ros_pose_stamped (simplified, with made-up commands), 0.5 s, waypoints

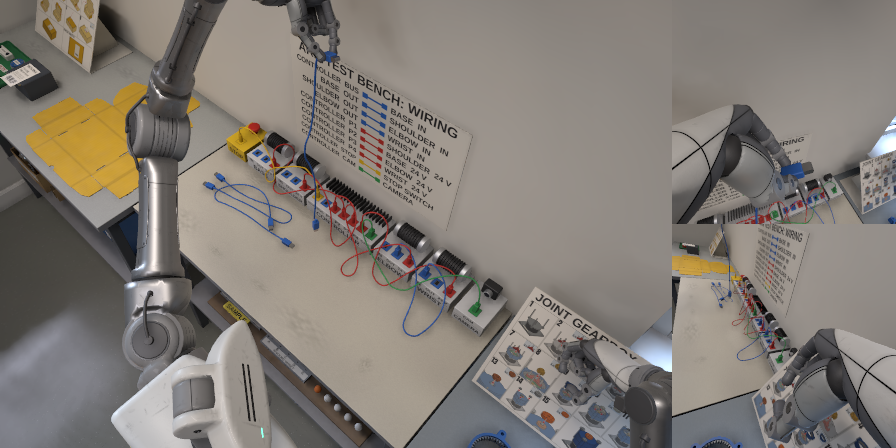R 562 -332 1121, -25 23 -94, 68 74 0, 10, tips 17 32 122, 18 70 124, 6 47 80, -11 43 71. L 591 295 1503, -7 -58 -81, -100 5 4, 3, tips 16 -37 134, 17 -64 135, 7 -49 68, -11 -47 60. Base. Camera 11 -273 2058, 44 42 -79, 69 -73 0
right_pose: {position: {x: 0.5622, y: -0.3315, z: 1.1209}, orientation: {x: -0.357, y: -0.918, z: -0.064, w: 0.160}}
right_gripper: {position: 0.0103}
right_thumb: {thumb_x: 0.0166, thumb_y: 0.0319, thumb_z: 0.1221}
right_index: {index_x: 0.0181, index_y: 0.0699, index_z: 0.1239}
right_middle: {middle_x: 0.0064, middle_y: 0.0469, middle_z: 0.0803}
right_ring: {ring_x: -0.0107, ring_y: 0.0434, ring_z: 0.0713}
left_pose: {position: {x: 0.5912, y: 0.2946, z: 1.5027}, orientation: {x: 0.659, y: -0.686, z: 0.197, w: 0.238}}
left_gripper: {position: 0.0032}
left_thumb: {thumb_x: 0.0164, thumb_y: -0.0371, thumb_z: 0.1338}
left_index: {index_x: 0.0170, index_y: -0.0640, index_z: 0.1346}
left_middle: {middle_x: 0.0067, middle_y: -0.0488, middle_z: 0.0677}
left_ring: {ring_x: -0.0109, ring_y: -0.0473, ring_z: 0.0602}
base: {forward: 0.0000, left: 0.0000, turn_left: 0.000}

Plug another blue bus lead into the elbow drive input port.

right_pose: {position: {x: 0.5622, y: -0.3304, z: 1.1212}, orientation: {x: -0.357, y: -0.918, z: -0.064, w: 0.160}}
right_thumb: {thumb_x: 0.0168, thumb_y: 0.0321, thumb_z: 0.1219}
right_index: {index_x: 0.0181, index_y: 0.0701, index_z: 0.1239}
right_middle: {middle_x: 0.0063, middle_y: 0.0472, middle_z: 0.0807}
left_pose: {position: {x: 0.5912, y: 0.2962, z: 1.5025}, orientation: {x: 0.657, y: -0.688, z: 0.197, w: 0.238}}
left_gripper: {position: 0.0000}
left_thumb: {thumb_x: 0.0174, thumb_y: -0.0529, thumb_z: 0.1284}
left_index: {index_x: 0.0193, index_y: -0.0492, index_z: 0.1293}
left_middle: {middle_x: 0.0073, middle_y: -0.0480, middle_z: 0.0685}
left_ring: {ring_x: -0.0108, ring_y: -0.0468, ring_z: 0.0597}
base: {forward: 0.0000, left: -0.0007, turn_left: 0.000}
